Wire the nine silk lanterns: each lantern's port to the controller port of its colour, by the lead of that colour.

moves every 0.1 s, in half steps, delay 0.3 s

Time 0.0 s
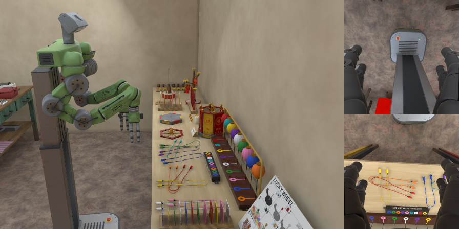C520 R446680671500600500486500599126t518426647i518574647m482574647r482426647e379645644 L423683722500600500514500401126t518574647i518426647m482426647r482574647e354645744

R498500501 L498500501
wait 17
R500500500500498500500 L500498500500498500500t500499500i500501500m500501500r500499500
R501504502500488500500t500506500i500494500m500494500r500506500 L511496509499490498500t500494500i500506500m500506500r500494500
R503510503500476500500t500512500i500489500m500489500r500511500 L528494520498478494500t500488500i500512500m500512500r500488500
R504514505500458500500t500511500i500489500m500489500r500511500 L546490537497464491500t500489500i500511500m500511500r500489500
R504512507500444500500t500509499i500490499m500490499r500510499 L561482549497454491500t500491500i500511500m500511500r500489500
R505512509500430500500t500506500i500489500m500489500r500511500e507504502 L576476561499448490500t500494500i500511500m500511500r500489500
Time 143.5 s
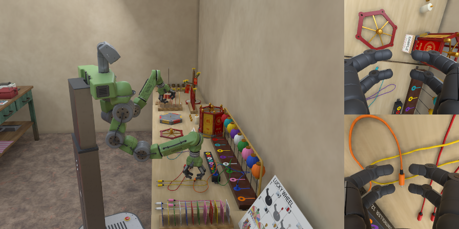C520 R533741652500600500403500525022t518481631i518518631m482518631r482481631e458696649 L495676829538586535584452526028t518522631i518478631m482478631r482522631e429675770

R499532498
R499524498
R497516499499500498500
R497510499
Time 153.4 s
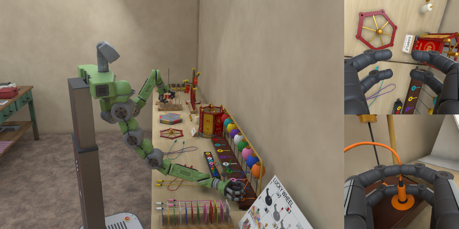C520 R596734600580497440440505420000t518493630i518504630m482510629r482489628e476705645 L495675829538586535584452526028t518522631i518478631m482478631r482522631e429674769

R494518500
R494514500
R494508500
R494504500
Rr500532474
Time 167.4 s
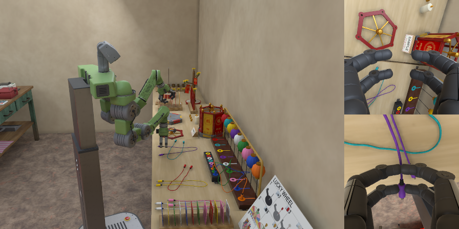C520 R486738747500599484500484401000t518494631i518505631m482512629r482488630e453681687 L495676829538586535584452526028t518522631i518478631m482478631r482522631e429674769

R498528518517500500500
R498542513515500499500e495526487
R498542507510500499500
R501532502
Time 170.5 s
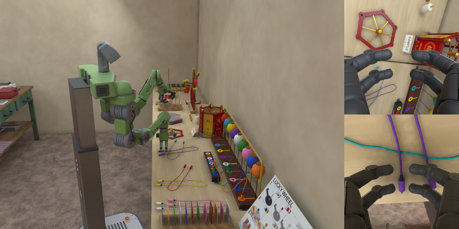C520 R485745753499600501500501400022t518481631i518519631m482519631r482481631e452689683 L495676829538586535584452526028t518522631i518478631m482478631r482522631e429674769

hold
hold
R497518499499500498500
R497538497497500499500
R499542496
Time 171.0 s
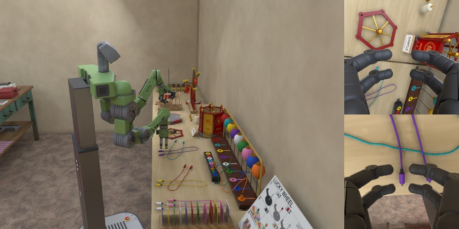C520 R486741753499600500500500400022t518481631i518519631m482519631r482481631e452686684 L495676829538586535584452526028t518522631i518478631m482478631r482522631e429674769

R499534498
R499526498
R499518498
hold
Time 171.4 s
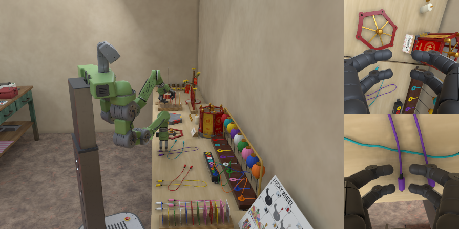C520 R485747753500600499500499400022t518481631i518519631m482519631r482481631e452689684 L495676829538586535584452526028t518522631i518478631m482478631r482522631e429674769

R499502496
hold
Rt500501500
Rt500503500i500497500m500497500r500503500
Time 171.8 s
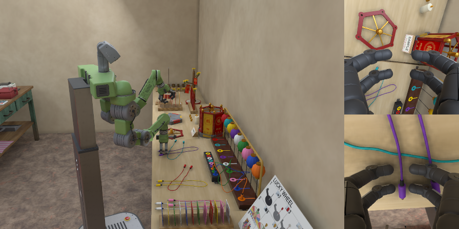C520 R485751753500600499500499400022t518481631i518519631m482519631r482482631e452690684 L495676829538586535584452526028t518522631i518478631m482478631r482522631e429674769

Rt500505500i500495500m500495500r500505500
Ri500495500m500495500r500505500
Rt500503500i500495500m500495500r500505500
Rt500503500i500495500m500495500r500505500
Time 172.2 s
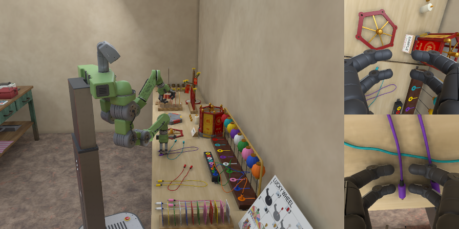C520 R485751753500600499500499400019t518483631i518518631m482517631r482483631e452690684 L495676829538586535584452526028t518522631i518478631m482478631r482522631e429674769

Rt500503500i500495500m500499500r500501500
Rt500503500i500495500
Rt500504500i500495500r500499500
Rt500504500i500495500
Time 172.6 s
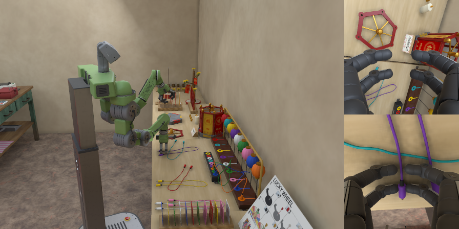C520 R485751753500600499500499400008t518488631i518511631m482513631r482487631e452690684 L495676829538586535584452526028t518522631i518478631m482478631r482522631e429674769

Rt500504500i500495500
Rt500504500i500495500
Rt500504500i500494500
Rt500509494i500485490m500486492r500514492
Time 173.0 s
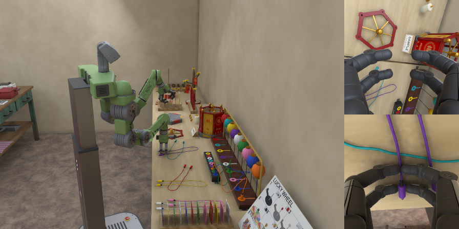C520 R485751753500600499500499400000t518491631i518507631m482513631r482486631e452690684 L495676829538586535584452526028t518522631i518478631m482478631r482522631e429674769

Rt500517485i500473477m500473480r500527480
Rt500524478i500467465m500467470r500534470
Ri500468467m500468472r500533472
Rt501521483i500470471m500468474
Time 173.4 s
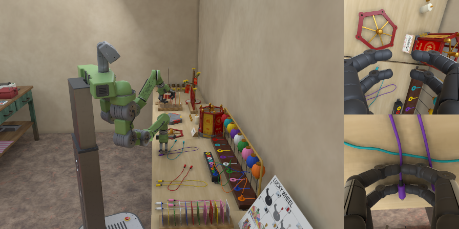C520 R485751753500600499500499400000t518493631i518505631m482511630r482488630e452690684 L495676829538586535584452526028t518522631i518478631m482478631r482522631e429674769

R499498498r500532474
hold
Rt500521482
hold
Rt499521482
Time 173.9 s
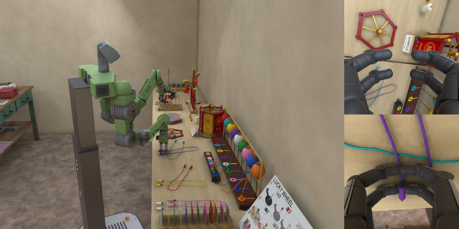C520 R485751753500600499500499400000t519495629i518504629m482511628r482489628e452690684 L495676829538586535584452526028t518522631i518478631m482478631r482522631e429674769

hold
Ri500469470
hold
R499494498
R499486498
R499474498
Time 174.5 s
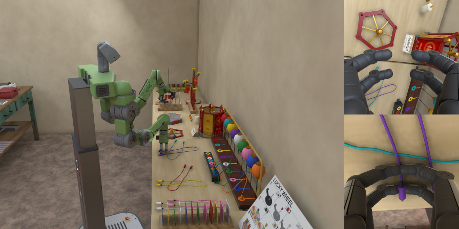C520 R485751753500600499500499400000t518494629i518504630m482511628r482489628e452690684 L495676829538586535584452526028t518522631i518478631m482478631r482522631e429674769

R499462498
R499450496
R499446496
R499464498
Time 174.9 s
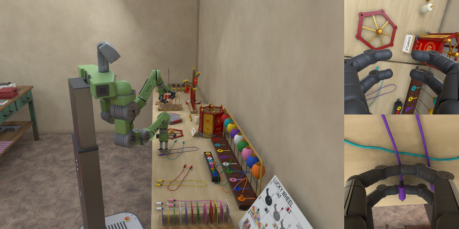C520 R485747753500600499500499400000t518494629i518504630m482511628r482489628e452689684 L495676829538586535584452526028t518522631i518478631m482478631r482522631e429674769

R497486499
hold
hold
R501472497501500496500
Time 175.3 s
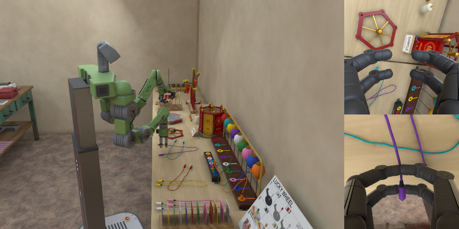C520 R485739753500600500500500400000t518494629i518504630m482511628r482489628e452686684 L495676829538586535584452526028t518522631i518478631m482478631r482522631e429674769

R501442497501500491500
R502410499502498482500
R504388501503498472500
R510362503505500460500
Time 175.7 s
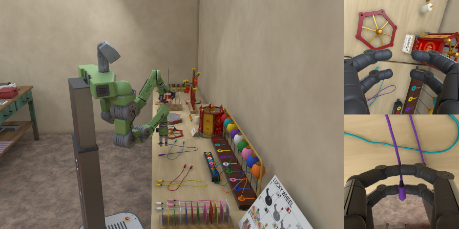C520 R486735753502600500500500400000t518494629i518504630m482511628r482489628e452685684 L495676829538586535584452526028t518522631i518478631m482478631r482522631e429674769

R514346504509504452500e475458502
R516338505514508449500e478470510
R519338506519512449500e479480520 Le503500501
R521340506521518450500
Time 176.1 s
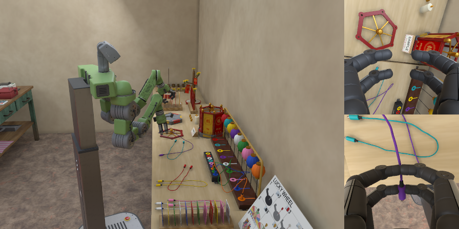C520 R488709754525597504501504400000t518494630i518504630m482511628r482489628e448677683 L495676829538586535584452526028t518522631i518478631m482478631r482522631e429674769

R522340507526522451500
R522338507529526454500
R521342506529528461500
R518356504527526468500
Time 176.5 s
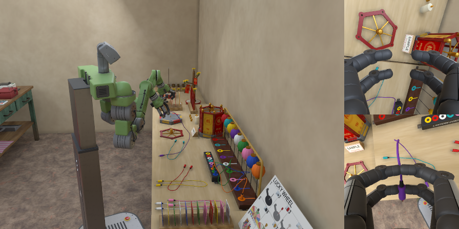C520 R493675756559580513495520402000t518494630i518504630m482511628r482489628e444671686 L495676829538586535584452526028t518522631i518478631m482478631r482522631e429674769

R514372504524524473500
R510394503520520478500
R509414501515518482500
R506426500513514487500
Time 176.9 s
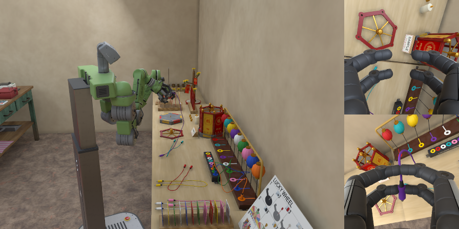C520 R498646758578561514485539409000t518494630i518504630m482511628r482489628e441661694 L495676829538586535584452526028t518522631i518478631m482478631r482522631e429674769

R504432499511512490500
R504434499511510490500
R504436499509510490500
R504436499509508490500
